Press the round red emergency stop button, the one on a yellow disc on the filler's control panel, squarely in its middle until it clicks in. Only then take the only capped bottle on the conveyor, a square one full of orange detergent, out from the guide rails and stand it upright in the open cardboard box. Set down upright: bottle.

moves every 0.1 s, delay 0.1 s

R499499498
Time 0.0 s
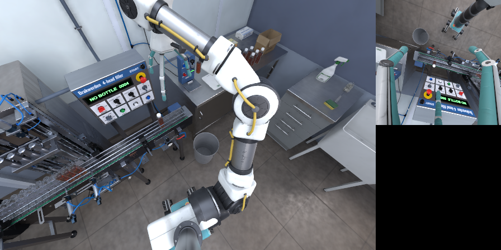C560 R482610368500600500409500459175t500404700i583548700m417548700e543572309

Rt500512505i495498503m505497503
Rt500556515i474488510m524486510
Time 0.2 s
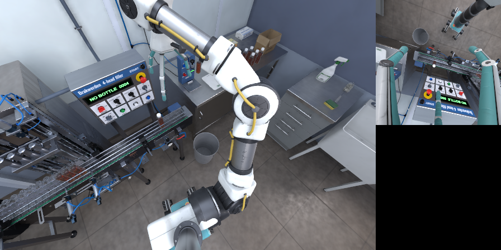C560 R482610368500600500409500459175t500404700i583548700m417548700e543572309

Rt500601509i444473514m554468514
Rt500628484i434468510m563462511
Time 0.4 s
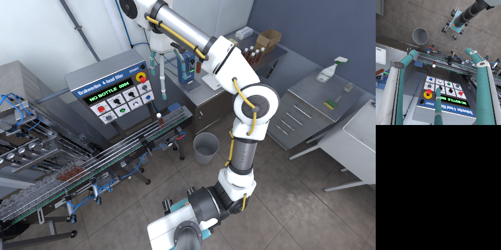C560 R482610368500600500409500459128t500444712i566540707m432539707e543572309

Rt500610462i443471502m555467502
Rt500562467i467483498m531482498
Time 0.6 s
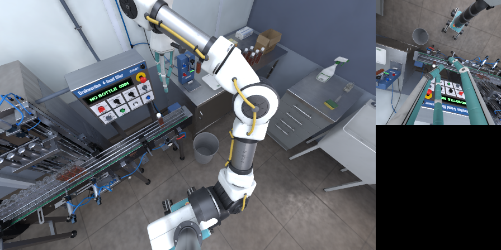C560 R482610368500600500409500459047t500534702i521518715m476513715e543572309

Rt500520486i493497500m510494499
Ri502501500m501500499
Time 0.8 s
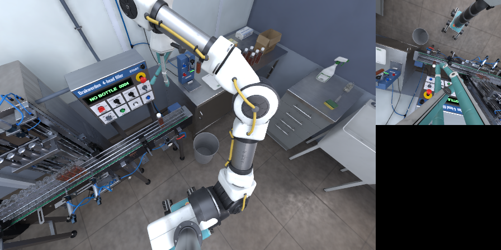C560 R482610368500600500409500459046t500573678i502508713m494501713e543572309

Rt500484510i501498490m505499489
Rt500455519i500495465m498503464
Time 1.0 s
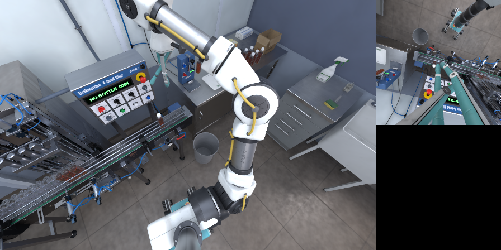C560 R482610368500600500409500459044t500571680i504509713m496501712e543572309

Rt500437518i507498442m495505443
Rt500453510i511500450m488510454
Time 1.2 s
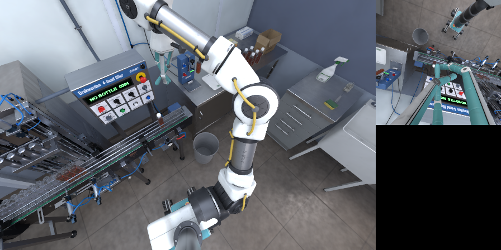C560 R482611368500600500409500459020t500540694i501507690m500497686e543572309

Rt500475504
Rt500488503i504504492m496507492
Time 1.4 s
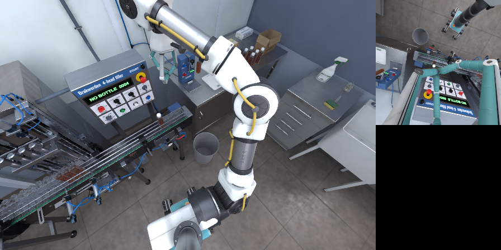C560 R482610368500600500409500459009t500511698i511506654m490504655e543572309

Rt500493500i503502494m496503494
Ri501501495m498502494
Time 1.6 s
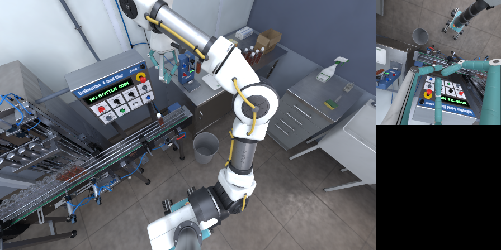C560 R482610368500600500409500459011t500507699i513508651m487507652e543572309

R497502500501502501500
R494508504501504503500e511506510
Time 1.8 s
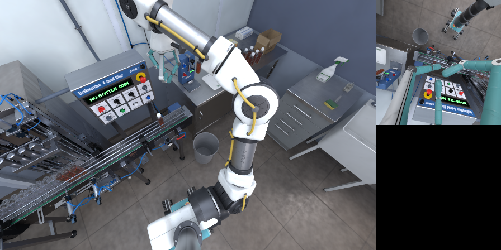C560 R482611368500600500409500459009t500501699i514508646m486508647e543572309

R491515508502507506500e519510516
R489520511502510509500e525512519
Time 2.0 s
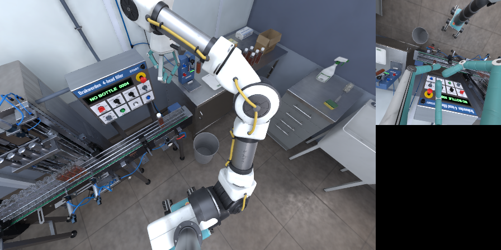C560 R481612369498600501408498461009t500501699i513508646m486508646e544573310

R488522513503513511500e529513518
R487523512503515513500e532514517
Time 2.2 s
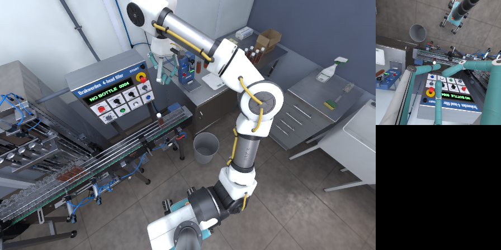C560 R479616372493600502406494467009t500501699i513508646m486508646e548574313

R486524512504516514500e534516516
R486524512504517514500e534517515
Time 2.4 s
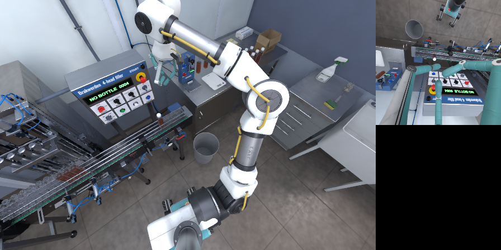C560 R476620374485599505404487476009t500501699i513508646m486508646e553577315

R486523512504517514500e534518515
R487522511504517514500e533518514
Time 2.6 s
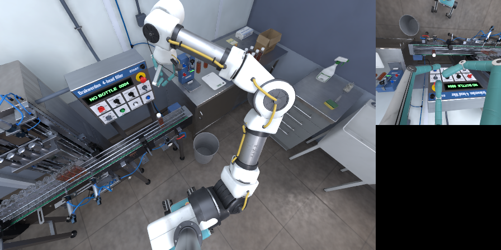C560 R473625377478597509403479486009t500501699i513508646m486508646e559579318

R487521511504517514500e532519513
R488521510504517514500e531520512
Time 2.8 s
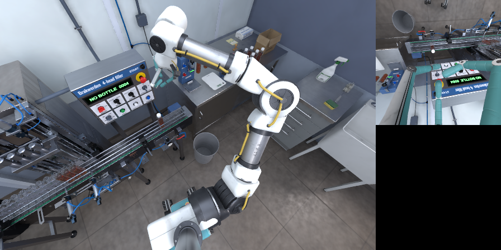C560 R470629380471595514404472495009t500501699i513508646m486508646e564582320

R487520510504517514500e529522512
R487521510505517514500e527522512
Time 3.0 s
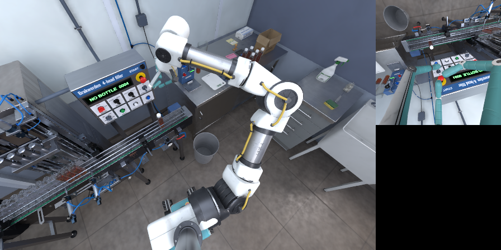C560 R468632382465592519407464504009t500501699i513508646m486508646e569585322

R487521510504517514500e524519509
R487520509504516514500e522517507
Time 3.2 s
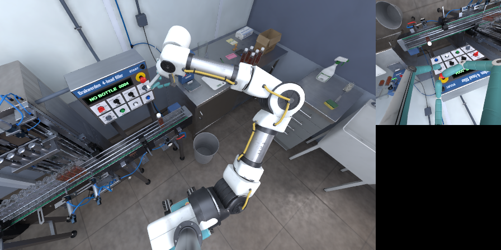C560 R465636385460588526411456513009t500501699i513508646m486508646e573589324

R487520509504516514500e519518508
R486521510504517514500e517520511
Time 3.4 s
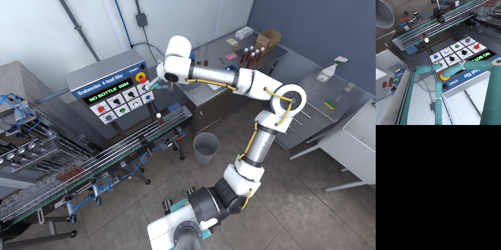C560 R463639387456584532417449520009t500501699i513508646m486508646e576591325

R486521511504517515500e514522513
R485521512504517515500e510519512
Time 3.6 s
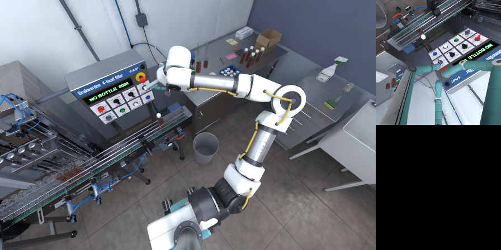C560 R460643390453579538424441527009t500501699i513508646m486508646e578594327

R484521512504517514500e505515511
R483521512504517514500e501515513
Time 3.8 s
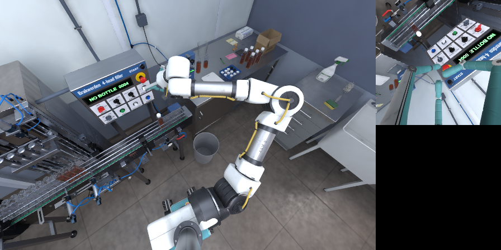C560 R458646393450574545432434533009t500501699i513508646m486508646e580597329

R482523513504516514500e498522520
R481523515505516514500e494526523
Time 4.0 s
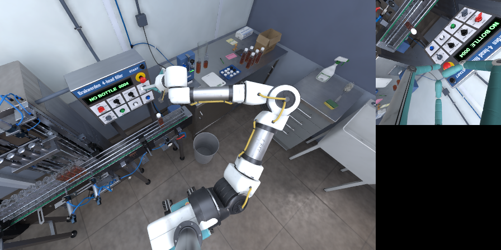C560 R455650396450569552441429538009t500501699i513508646m486508646e579599331

R481522517504516514500e489525523
R480520517504514513500e485522521
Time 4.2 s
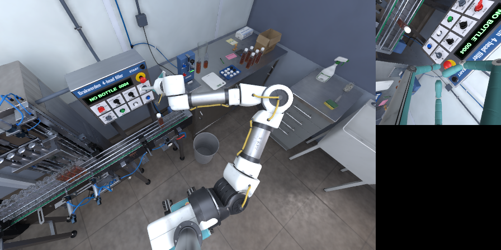C560 R452654399450564558451423542009t500501699i513508646m486508646e578603335

R481516516503511510500
R483511516503508507500
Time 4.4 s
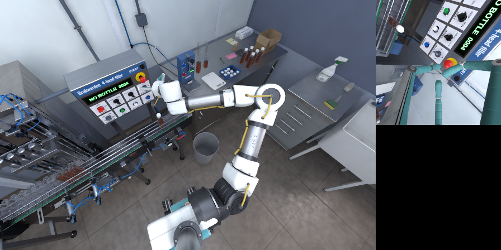C560 R448657403450559564461419544009t500501699i513508646m486508646e575606338

R487506512
R492502506501502502500
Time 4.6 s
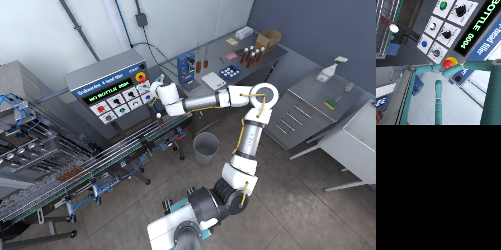C560 R446659406451556567466417545009t500501699i513508646m486508646e571608341

hold
hold
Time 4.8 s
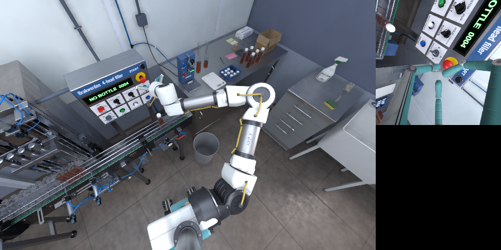C560 R445660407451556567467417545009t500501699i513508646m486508646e570609342

R500499498
hold
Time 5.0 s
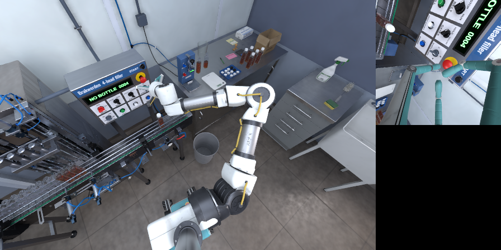C560 R445659407451555567467417545009t500501699i513508646m486508646e569609343

R497499502
R493498508
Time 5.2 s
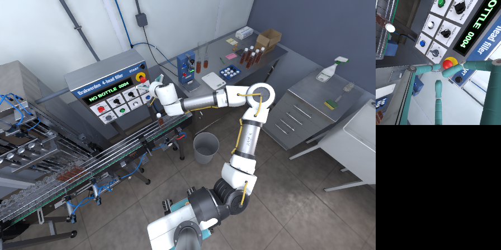C560 R445660407451555567467417545009t500501699i513508646m486508646e570610343

R488498515
R484499520e485501506
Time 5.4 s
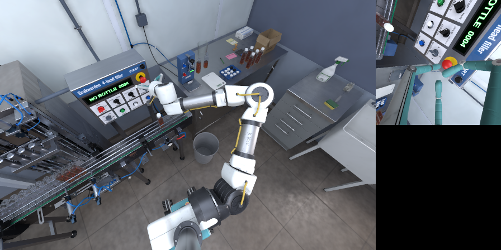C560 R443659409451555567467417545009t500501699i513508646m486508646e568610343

R484499521e484501506
R485499518e486502505
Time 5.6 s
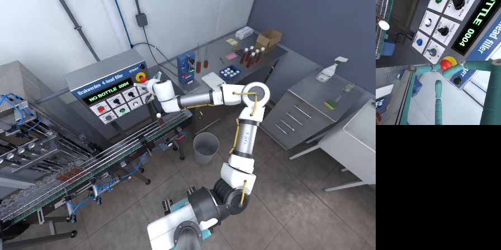C560 R441660413451556567467417545009t500501699i513508646m486508646e566610344

R488499514e489503504
R490499510e492503503
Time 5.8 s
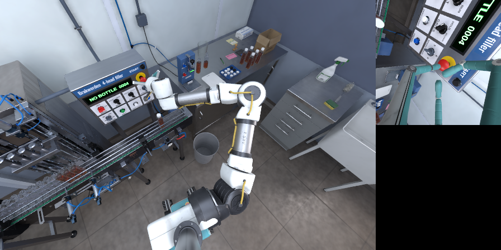C560 R438660416451556567467417545009t500501699i513508646m486508646e563610345

R492498508e494503503
R493498507e495503503
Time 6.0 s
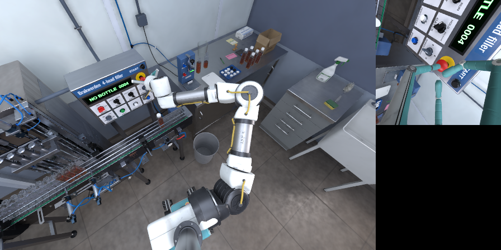C560 R437660418451556567467417545009t500501699i513508646m486508646e560610345

R494498506e496503503
R494499506e496502502
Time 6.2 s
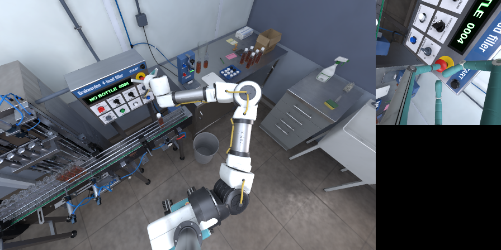C560 R436660420451556567467417545008t500500699i513508646m486508646e559610346

R494499507e496502502
R492500508e495503502
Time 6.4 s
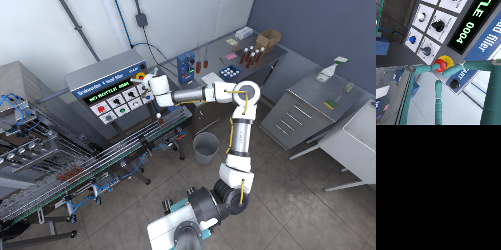C560 R435659421451555567467417545009t500499700i513508646m486508646e558610347

R493500507t500502500e497503502
R496499503e500503501
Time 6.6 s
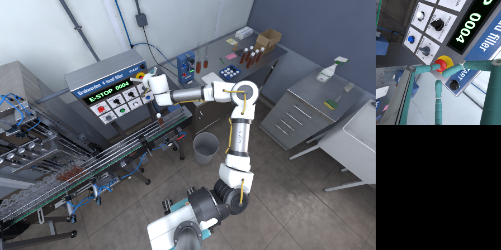C560 R434659422451556567467417545009t500499699i513508646m486508646e556610347

R499500498e505502500
R504501491e513501498
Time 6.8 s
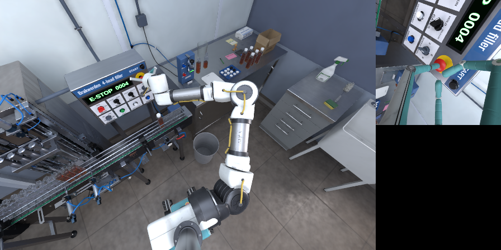C560 R434659423451555567467417545010t500498700i513508646m486508646e555610347

R511501481t500503500e522500496
R519500471e529500494
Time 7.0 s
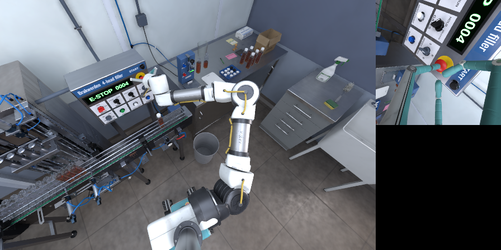C560 R435660421451556567467417545009t500500700i513508646m486508646e557610346

R524500465t500499500e533501493
R524503465e532503493
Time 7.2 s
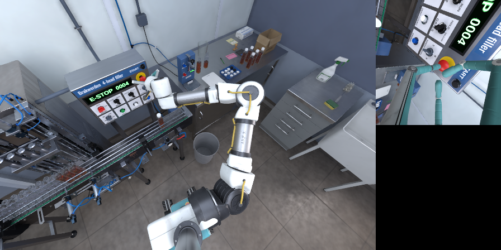C560 R439660416451555567467417544009t500501700i513508646m486508646e562610345

R521506469500499500500e528504494
R517506474
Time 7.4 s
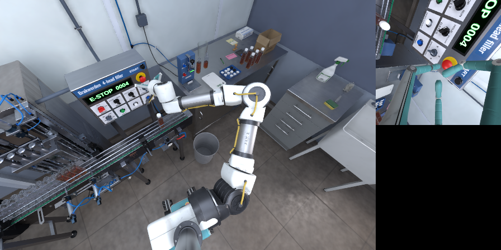C560 R443661410451555568467416544008t500500700i513508646m486508646e567610344

R511505481
R505502489
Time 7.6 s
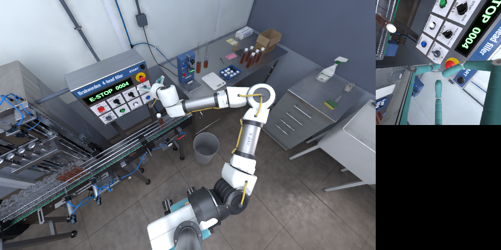C560 R446662406450555567467416544008t500500700i513508646m486508646e571611343

hold
hold
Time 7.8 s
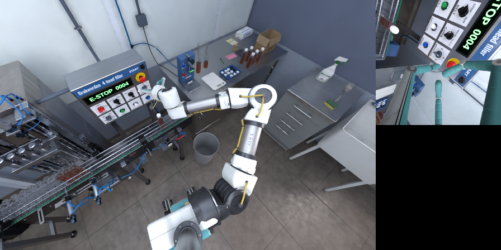C560 R447663405450555567467416544008t500500700i513508646m486508646e572612343

hold
hold
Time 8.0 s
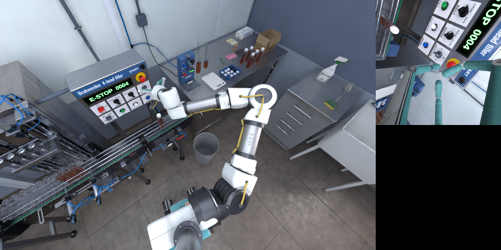C560 R447663405450555567467417544008t500500700i513508646m486508646e572612343

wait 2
R499498497
R499498496
hold
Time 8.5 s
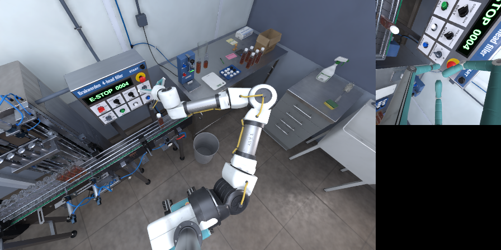C560 R447663405450555567467417544008t500500700i513508646m486508646e572611343

R499498497
hold
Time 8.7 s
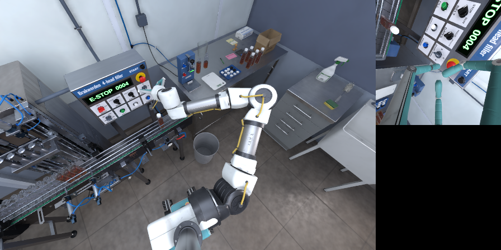C560 R447663404450555567467417544008t500500700i513508646m486508646e572611343

hold
Rt500497501i501501504m499500504
Rt500475506i511506525m489506525
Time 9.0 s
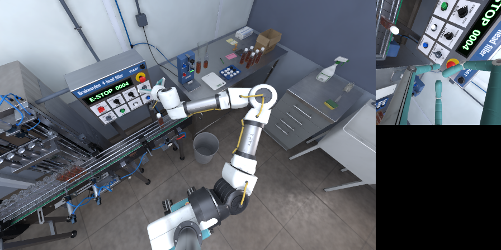C560 R447662404450555567467417544008t500500700i513508646m486508646e572611343

Rt500445507i536520547m464520547
Rt500428502i551529545m449530545
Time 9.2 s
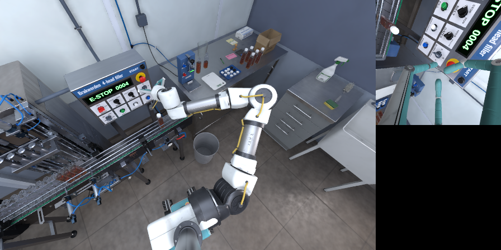C560 R447662404450555567467417544032t500482705i521513665m478513665e572611343

Rt500438494i553530523m448530523
Rt500461492
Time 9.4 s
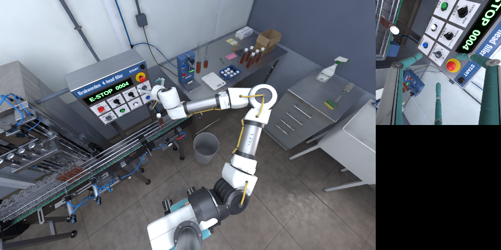C560 R447662404450555567467417544128t500430706i561535698m439535699e572611343

Rt500483495i514508499m486508499
hold
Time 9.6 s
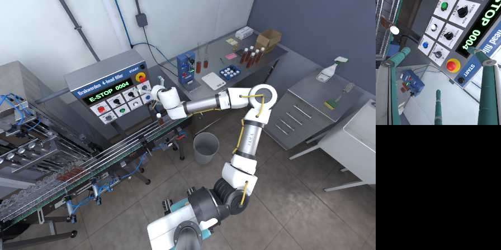C560 R447662404450555567467417544175t500406700i581547699m419547700e572611343

Ri501501500
R499503498t500505500i494497500m505497500
R500511498t500511500i489494500m510494500
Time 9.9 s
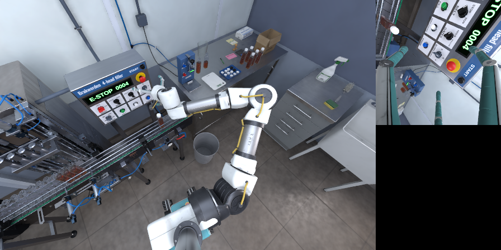C560 R447662404450555567467417544175t500404700i583548699m417548699e572611343

R501522498498500499500t500512500i489494500m511494500
R501531498495500497500t500511500i490494500m510494500e498508505
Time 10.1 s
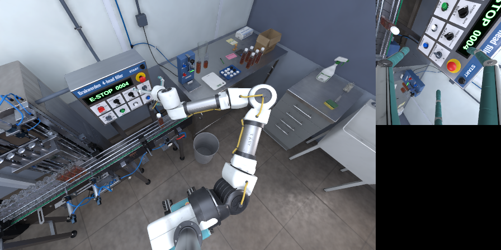C560 R447664404450555567467417544165t500410700i576544699m423545700e572612343

R501537498491500494500t500511500i489494500m510494500
R500539499488500491500t500511500i489494500m510494500e487504506
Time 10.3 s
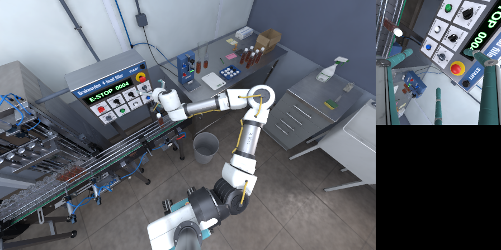C560 R447669404451557566466418546149t500418700i570540699m430541699e572614344

R500539499485500488500t500511500i489494500m510494500e483507509
R499537501483500487500t500511500i489494500m511494500e479504508
